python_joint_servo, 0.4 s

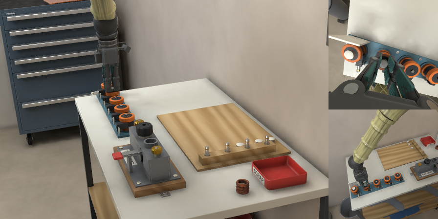R joints 113 -11 38 92 -53 -38 75, 662 195 74, -1 0 -100, -4 -100 0, 18. Torso joints 810. Camera 311 -1546 686, 28 88 -38, 95 -32 -6
arm.servo_j([1.973, -0.196, 0.656, 1.598, -0.933, -0.667, 1.310])
arm.gripper.move(0.018)
torso.move(0.810)

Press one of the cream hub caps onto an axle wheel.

arm.gripper.move(0.032)
